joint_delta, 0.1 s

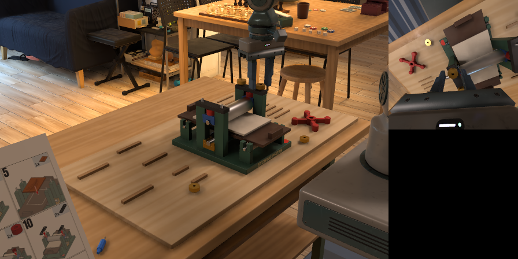R joints 57 29 57 118 -32 50 38, 473 -82 176, -1 0 -100, 34 94 0, 38. Torso joints 542. Base. Camera -227 935 615, 61 -67 -42, -74 -67 -2

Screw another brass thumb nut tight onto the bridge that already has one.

R553543578504436525252500 B500500500
